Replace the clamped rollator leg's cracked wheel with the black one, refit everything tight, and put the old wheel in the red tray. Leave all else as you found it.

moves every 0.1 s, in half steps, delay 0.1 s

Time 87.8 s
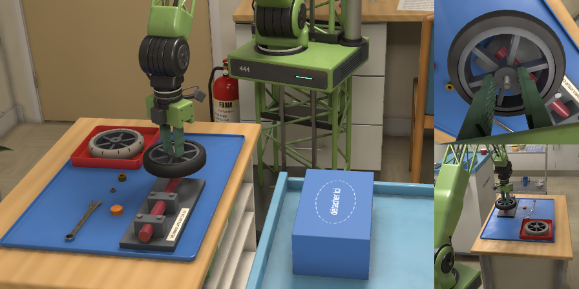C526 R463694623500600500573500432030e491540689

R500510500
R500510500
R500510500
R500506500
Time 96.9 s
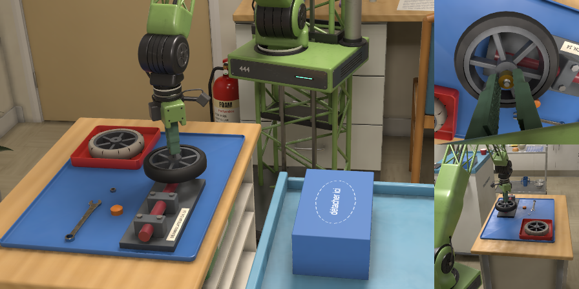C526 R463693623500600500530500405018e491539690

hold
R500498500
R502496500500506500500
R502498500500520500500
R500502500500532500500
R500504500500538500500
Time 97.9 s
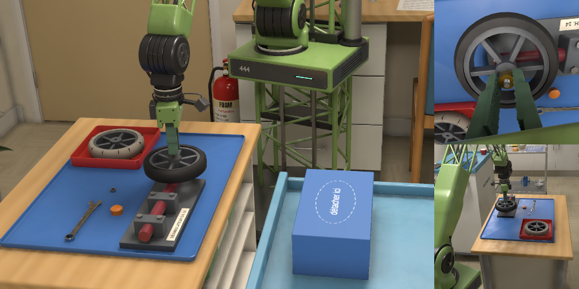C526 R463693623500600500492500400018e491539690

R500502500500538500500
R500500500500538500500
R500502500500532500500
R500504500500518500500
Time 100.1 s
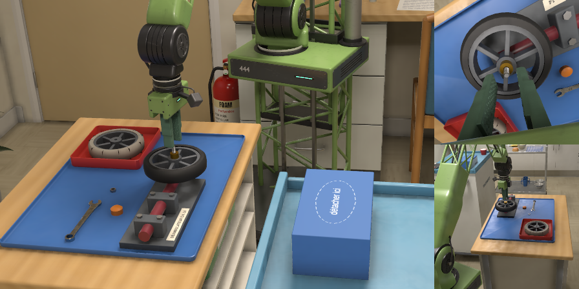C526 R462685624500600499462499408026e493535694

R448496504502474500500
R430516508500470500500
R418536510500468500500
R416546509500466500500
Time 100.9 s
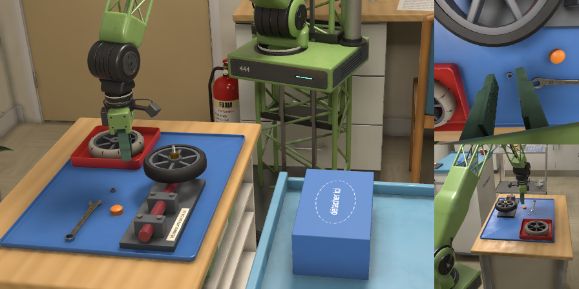C526 R433698627501600500505500400026e474546692

R454560504500466500500
R468552503500468500500
R484536502500472500500
R494522501500478502500
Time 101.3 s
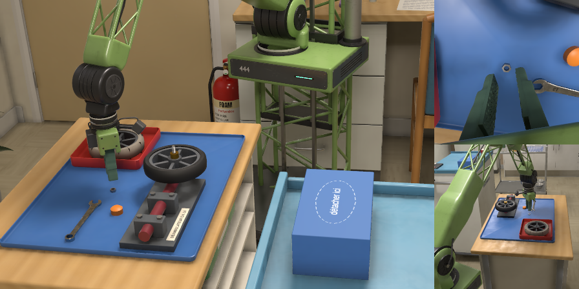C526 R424710628501600500530500405026e464556688

R498512500500488502500
hold
hold
hold
R500514500500496500494
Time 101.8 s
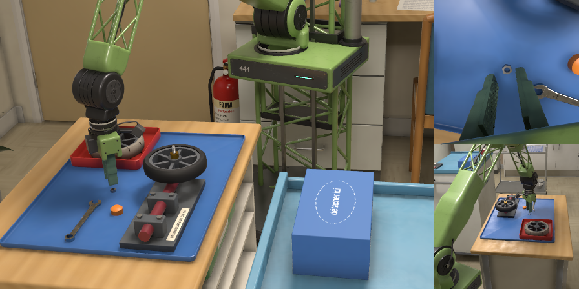C526 R424713628500600500537500407026e463558687

R502530498500492500500
R502534498
R500526500
R500516500
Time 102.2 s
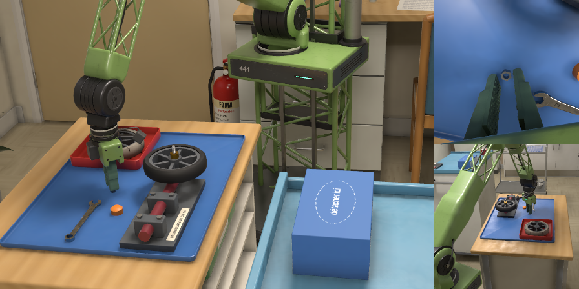C526 R424718627500600500540500409020e461562684

R500506500
hold
R500498500500500500490
R500500500
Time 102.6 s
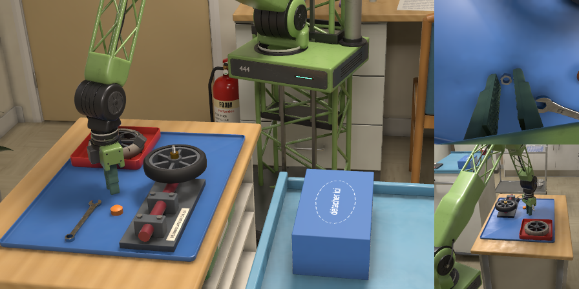C526 R424719627500600500540500409020e461562684

hold
hold
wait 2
R500490500
R502476500500498500500
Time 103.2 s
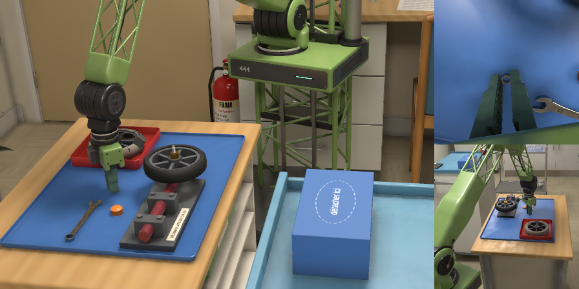C526 R424719627500600500540500409012e461562684

R510452500498492500500
R522430497500486500500
R542416497500480500500
R562418492500476500500
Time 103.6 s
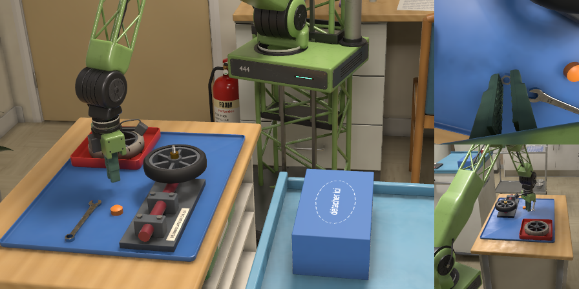C526 R426710627500600500546500411012e465556688

R576424491500474500500
R584434491502474500500
R592444491500474498500
R594454491500474498500
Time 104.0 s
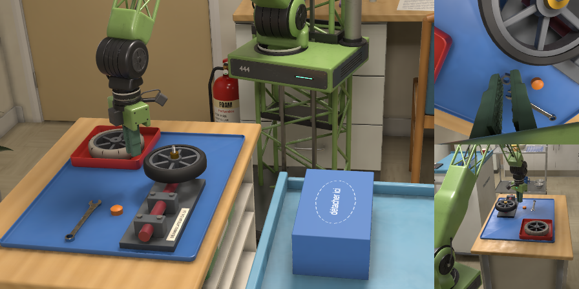C526 R442693626499600500562500421012e479543692

R584468491500474500500
R570484492502474500500
R546500496502478500500
R524510497500482500500
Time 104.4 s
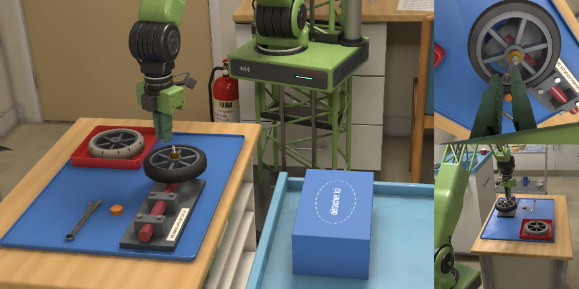C526 R460686624500600500576500435012e491536694

R510510498
R502502500500498498500
R500500500
hold
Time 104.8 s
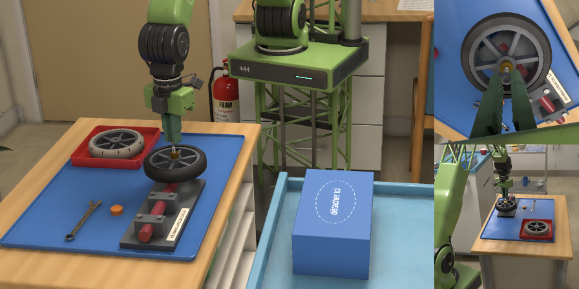C526 R463687623500600500581500441012e493536693

hold
R500502500
R500504500
R500508500
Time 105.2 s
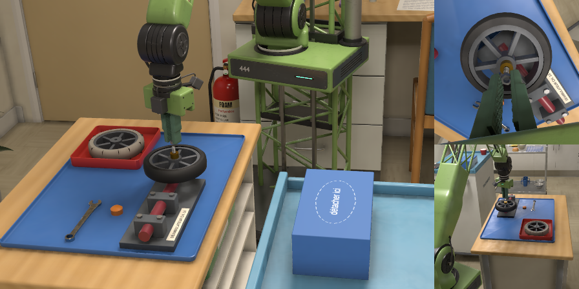C526 R463687623500600500581500441012e493536693

R500510500
R500512500
R500510500
R500510500
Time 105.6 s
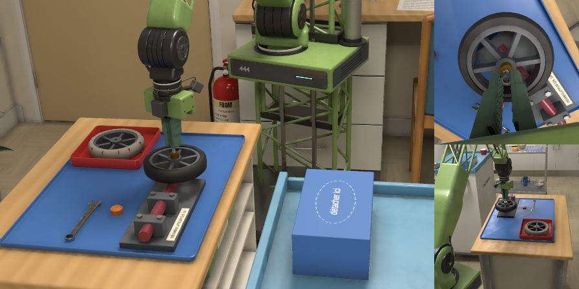C526 R463690623500600500581500441012e492537692

R500510500
R500512500
R500510502
hold
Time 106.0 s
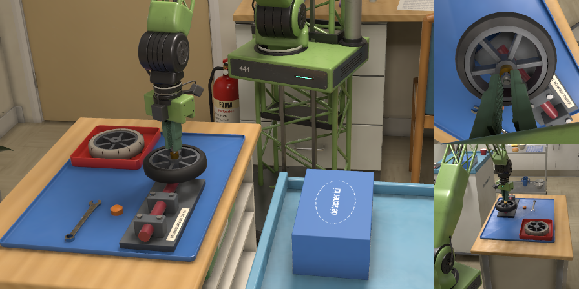C526 R463692623500600500581500441013e492539691

R500502500
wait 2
R500502500500534500500
R500502500500568500500
R500502500500580500500
